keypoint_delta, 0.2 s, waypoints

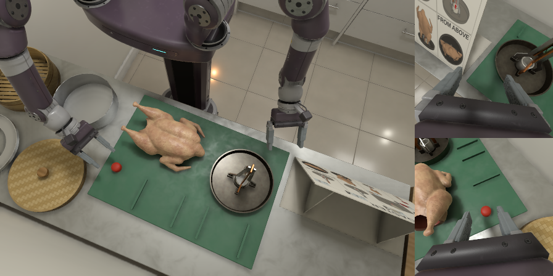R -321 798 212, 53 74 -42, -62 0 -79, 58. L 276 787 253, 6 71 -70, -100 0 -9, 94. Base. Camera 891, 2 94 33, 100 -2 0

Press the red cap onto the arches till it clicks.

R503515498499500499499500499 L500500500 B500500500
